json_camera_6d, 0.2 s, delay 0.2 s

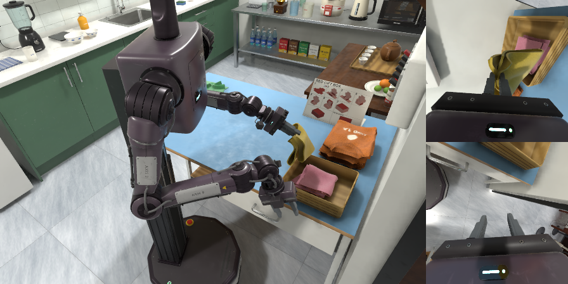R 249 235 957, 45 75 49, 86 -22 -45, 46. L 333 -33 1143, 84 54 -6, -33 59 73, 9. Base. Camera 1739, -6 -77 -63
{"right": {"position": [0.249, 0.235, 0.957], "rotation": [0.228, -0.629, 0.743, 0.864, -0.222, -0.453], "gripper": 0.046}, "left": {"position": [0.333, -0.033, 1.143], "rotation": [-0.428, 0.599, -0.676, -0.327, 0.595, 0.734], "gripper": 0.009}, "base": [0.000, 0.000, 0.000]}

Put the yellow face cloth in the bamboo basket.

{"right": {"position": [0.249, 0.235, 0.957], "rotation": [0.228, -0.628, 0.744, 0.864, -0.221, -0.452], "gripper": 0.046}, "left": {"position": [0.368, -0.008, 1.106], "rotation": [-0.491, 0.583, -0.647, -0.342, 0.554, 0.759], "gripper": 0.004}, "base": [0.000, 0.000, -0.001]}
